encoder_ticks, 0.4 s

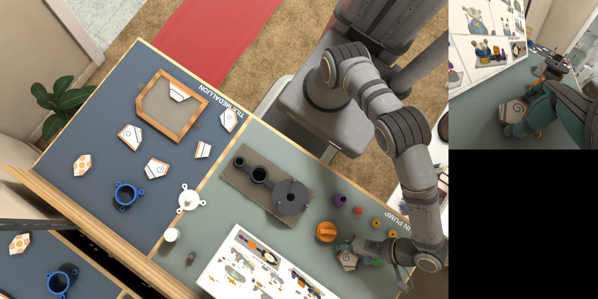R joints -49 48 10 78 134 -81 -11, 427 306 14, 38 3 -92, 8 -100 0, 40, tips 13 3 105, 13 75 105, 5 37 62. Torso joints 513. Base. Camera 556 -14 1075, -16 -12 -98, -58 81 0
1495,2594,2167,2936,3572,1125,1919,40,13,3,105,13,75,105,5,37,62,513,0,0,2048

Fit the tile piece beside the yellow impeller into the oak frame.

1494,2596,2167,2935,3572,1125,1920,34,12,7,105,13,71,105,5,37,62,513,0,0,2048
